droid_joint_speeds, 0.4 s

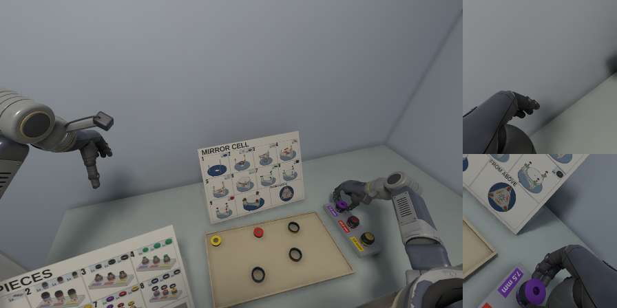R joints 71 52 -49 46 67 -65 -57, 495 -568 62, 0 0 -100, 98 21 0, 29, tips 14 23 124, 24 68 125, 6 67 125, -10 40 58, -21 40 53. L joints 39 77 -52 92 51 -98 34, 567 209 365, 0 0 -100, -100 0 0, 96, tips 15 12 123, 21 -106 124, 4 -106 125, -13 -107 122, -28 -104 102. Torso joints 684. Base. Camera 117 -22 716, 76 -19 -63, -24 -97 0

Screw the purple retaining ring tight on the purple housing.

[0.07, -0.41, -0.10, 0.78, -1.58, 0.24, 2.48, 0.86, 0.000, 0.000, 0.000, 0.000, -0.002, 0.000, 0.000, 0.000, 0.000, 0.000, 0.003, -0.005, 0.000, 0.001, -0.002, 0.00, 0.00, 0.00, 0.00, 0.00, 0.00, 0.00, 0.00, 0.000, 0.000, 0.000, 0.000, 0.000, 0.000, 0.000, 0.000, 0.000, 0.000, 0.000, 0.000, 0.000, 0.000, 0.000, 0.000, 0.000, 0.000, 0.000]
